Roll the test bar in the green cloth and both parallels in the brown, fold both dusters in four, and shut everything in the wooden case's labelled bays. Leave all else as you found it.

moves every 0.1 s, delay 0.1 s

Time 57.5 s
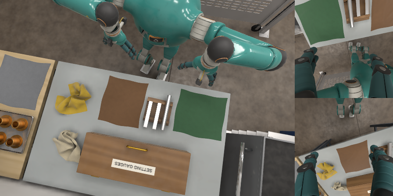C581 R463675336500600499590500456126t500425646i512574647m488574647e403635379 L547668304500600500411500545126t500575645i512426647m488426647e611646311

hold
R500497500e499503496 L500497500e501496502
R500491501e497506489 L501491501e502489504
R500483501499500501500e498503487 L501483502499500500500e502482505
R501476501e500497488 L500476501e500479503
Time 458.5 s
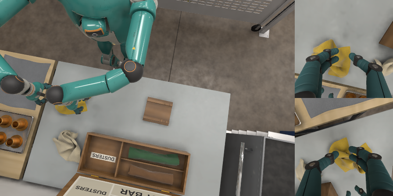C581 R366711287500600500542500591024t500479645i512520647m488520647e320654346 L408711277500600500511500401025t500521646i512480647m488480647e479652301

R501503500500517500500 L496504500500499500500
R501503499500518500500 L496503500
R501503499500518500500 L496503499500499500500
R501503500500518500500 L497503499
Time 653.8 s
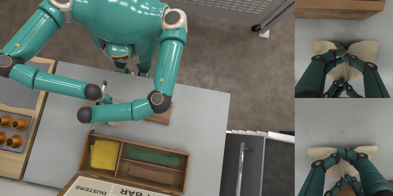C581 R438724282500600499598500479000t500492644i512492642m488503646e370641302 L433723259500600500402500522000t500507642i512493644m488494643e505652271

hold
R500496501 L500495499
R500491501 L500489499500499500500
R500484501 L500481499
R500480501501500500500 L500477499
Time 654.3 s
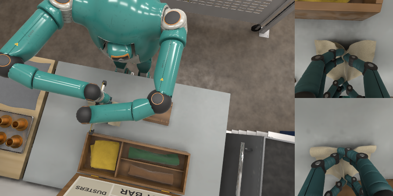C581 R438722282500600499598500479000t500492644i512492642m488503646e369639303 L433721259500600500402500521000t500507642i512493644m488494643e505650271

R500476501 L500474499500499500500
R500475501e499484505 L501473499
R500473501e500483505 L500471499
R500473501500499500500e499485505 L500472499500499500500
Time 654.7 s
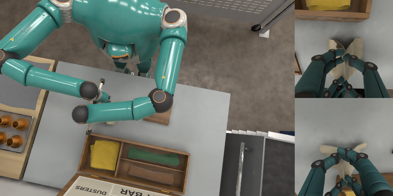C581 R438712282500600500598500479000t500492644i512492642m488503646e369634304 L433711259500600500402500520000t500507642i512493644m488494643e506645271

R500475501e499487505 L500474498
R499477501501499500500 L500475498500499500500
R499481501501496500500 L501479498500496500500
R500485501500493500500 L502484498500493500500
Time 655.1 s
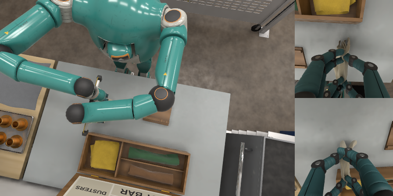C581 R438700282500600500598500480000t500492644i512492642m488503646e368628307 L433700259500600500402500519000t500507642i512493644m488494643e506639272

R499488500500490500500 L502487498500490500500
R498489499501488500500 L503487497500488500500
R498491498501487500500 L505489497500486500500
R498491497500486500500 L507489497500486500500
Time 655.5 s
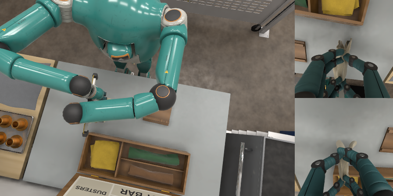C581 R437695282500600500600500494000t500492644i512492642m488503646e367626308 L434694259500600500400500506000t500507642i512493644m488494643e507636273

R497492497500486500500 L509490497500486500500
R496492496500487500500 L509491497500486500500i500514494
R496493495500487500500 L510492497500486500500
R496493495500486500500e499497502 L510493497500486500500
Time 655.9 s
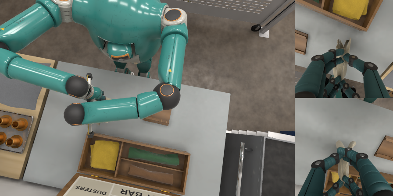C581 R436691281500600500599500511000t500492644i512492642m488503646e366626308 L437690258500600500401500488000t500507642i512493644m488494643e510633273

R496494495500486500500 L511493497500486500500t500482490
R497494495500487500500 L510494497500487500500
R497495494500487500500 L510495496500487500500
R497495493500486500500 L510495496500486500500
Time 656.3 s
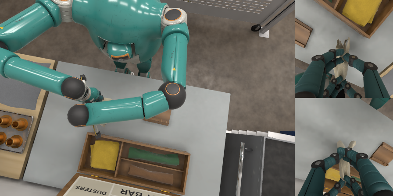C581 R434688278500600500594500534000t500492644i512492642m488503646e366625309 L442687256500600500406500466000t500507642i512493644m488494643e514631273

R497496493500486500500 L509495497500486500500
R497496494500487500500 L509495497500487500500
R498497494500487501500 L508496496500487500500
R498497493500487501500 L507497496500486500500
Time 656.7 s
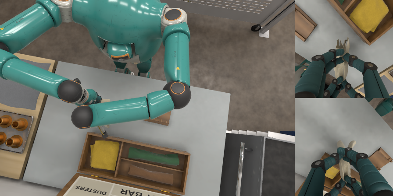C581 R433686275500600500585500552000t500492644i512492642m488503646e366627309 L445685255500600500415500448000t500507642i512493644m488494644e518629273

R498497492499486501500 L507497496499486500500
R498497491499487500500 L507497496499487500500
R498497490499487500500 L506497496499487500500
R498498488499487501500e504499498 L506497495499486500500
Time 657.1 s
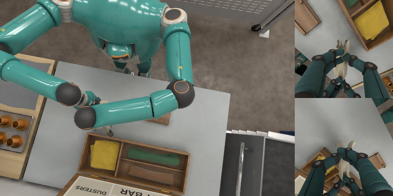C581 R433684271500600499573501568000t500492644i512492642m488503646e367628308 L448683254500600499427499432000t500507642i512493644m488494644e520628274

R498498488499487501500 L506497494499486501500
R498497487499486501500 L506497494499486501500
R498498486499486501500 L505497495500487500500e503494502
R498498485499487501500 L505497494500487500500
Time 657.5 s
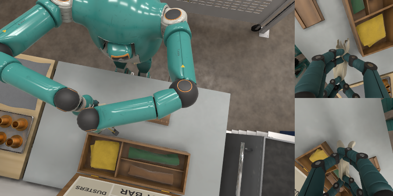C581 R432683266499600498558502581000t500493644i512492642m488503646e368628307 L450682252499600497442497418000t500507642i512493644m488494644e522626274

R498498484499487500500 L505498494499486500500
R498498484499487500500 L505498494499486501500
R499499483499487501500 L505499494499487501500
R499499483499487501500 L504499494499487500500
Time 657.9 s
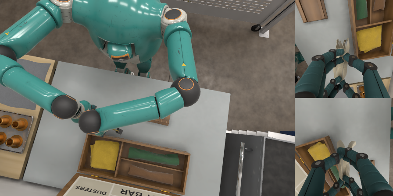C581 R431682259499600497541504591000t500493644i512492642m488503646e370630305 L452681249499600497460496408000t500507642i512493644m488494644e524624275

R499499485499488500500 L503499495499488500500
R499500487499490500500 L502500496499490500500
R499500490499493501500e505498499 L502500497499493501500t500482490
R499500493499496501500 L502499498500496501500
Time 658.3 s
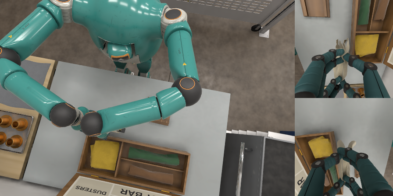C581 R431682254499600496525505597000t500493644i512492642m488503646e373631303 L454681247499600495475495403000t500507642i512493644m488494644e524624275

R500499497500498500500 L502500499500498500500
hold
Lm500514494
R499500500 L500499500
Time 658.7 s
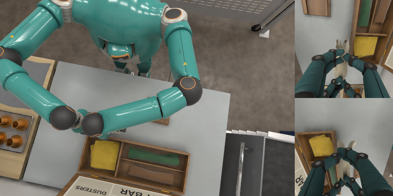C581 R431682251499600495519505598000t500493644i512492642m488503646e374631303 L454681247499600495481495402000t500507642i512493644m488494644e524624275

hold
Lt500481489
Li500514493
hold
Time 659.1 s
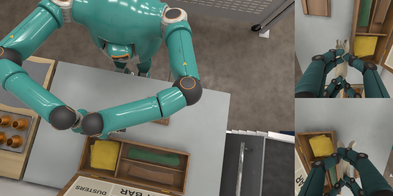C581 R431682251499600495520505598000t500493644i512492642m488503646e374631303 L454681247499600495481495402000t500507642i512493644m488494644e524624275

hold
hold
hold
hold
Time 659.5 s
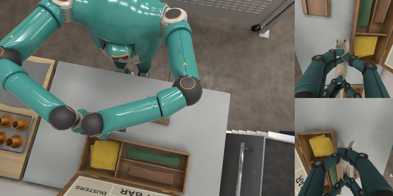C581 R431682251499600495520505598000t500493644i512492642m488503646e374631303 L454681247499600495481495402000t500507642i512493644m488494644e524624275

hold
hold
hold
hold
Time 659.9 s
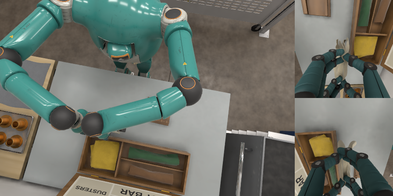C581 R431682251499600495520505598000t500493644i512492642m488503646e374631303 L454681247499600495481495402000t500507642i512493644m488494644e524624275

R499502497499500500500 L500502497
R498504493 L499505493499500500500
R497507488498500500500 L498508489
R497510485498500501500 L498509486498500500500
R497511484498500501500 L498510485498500501500
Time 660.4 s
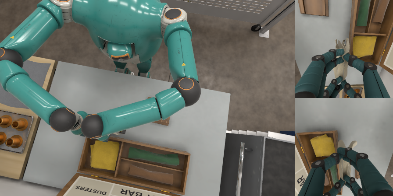C581 R430683249499600494520506598000t500493644i512492642m488503646e375632302 L454682245499600494481494402000t500507642i512493644m488494644e523625275

R497511485498500500500 L498511485498500501500
R496511485497500500500 L498511485497500500500
R496511484 L497511485497500500500
R496511484497500501500 L497511485497500501500
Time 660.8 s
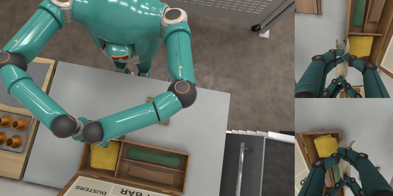C581 R429688242498600490520510598000t500493644i512492642m488503646e377635300 L452687238498600491481491402000t500507642i512493644m488494644e521628274

R497512484 L498511485498500501500
R497511485497500500500 L498511485498500500500
R497511485497500500500 L498511485497500500500
R496511485497500501500 L497511485497500501500
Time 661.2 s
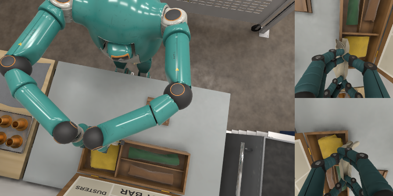C581 R427692235497599487519513597000t500493644i512492642m488503646e379638299 L451691231498599488481487403000t500507642i512493644m488494644e518631273

R497512484497500501500 L498512485497500501500
R497512484497500500500e506504497 L498512485497500500500
R497512485497500500500 L498511484497500500500
R496511485497500501500 L497511484497500501500
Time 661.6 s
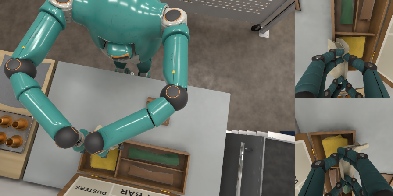C581 R426697228497599483519517597000t500493644i512492642m488503646e381641297 L450696225497599484481483403000t500507642i512493644m488494644e516635272

R497513485497500501500 L497512485497500501500
R497512484496500501500 L498512485496500501500
R497512485 L498512485496500501500
R497512486497500500500 L498512486497500500500
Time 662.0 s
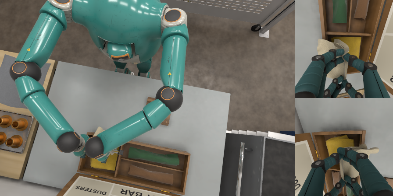C581 R425702222496598479519522596000t500493644i512492642m488503646e384643296 L448701218496598479481479404000t500507642i512493644m488494644e513638271

R497513485496500500500 L498512485497500500500
R496512485496500501500 L497512485497500501500
R497512486497500501500 L498512486497500501500
R497513486497501501500 L498513486496500501500
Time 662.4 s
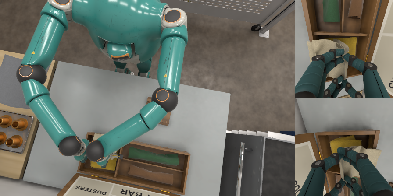C581 R423707215495597474519526595000t500493644i512492642m488503646e387647295 L447706212495597475481475405000t500507642i512493644m488494644e509642271

R498513486496500501500 L498513486496500500500
R497513486496500501500 L497513486496500500500
R497513486497500500500 L498513487497500501500
R497514487497500500500 L498514487497500501500
